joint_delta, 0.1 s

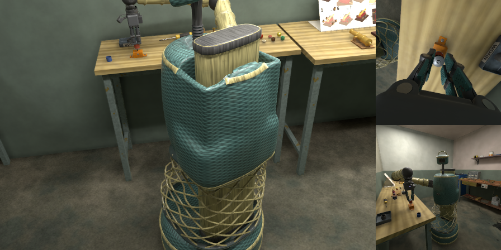R joints 108 32 93 105 108 98 -170, 670 -24 946, 0 0 -100, 90 -43 0, 24. Torso joints 408. Base. Camera -1001 741 1631, 69 -44 -57, -57 -82 -6

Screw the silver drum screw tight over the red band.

R507500491500504494578491 B500500500
